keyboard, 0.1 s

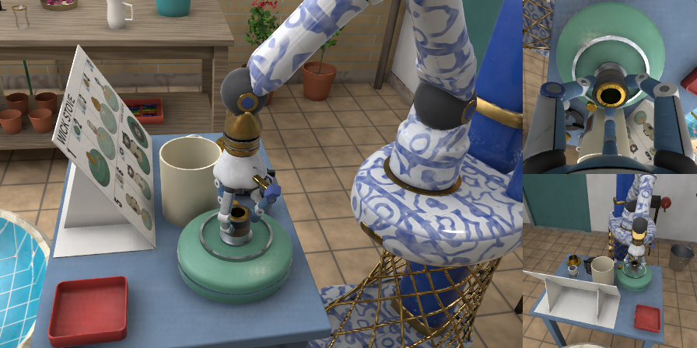R -1 587 693, 0 100 0, -99 0 -13, 46, tips 0 -30 146, 28 16 146, -26 15 145. Base. Camera 1424, 4 58 82, 100 -7 0

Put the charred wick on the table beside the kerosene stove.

> r10 x15
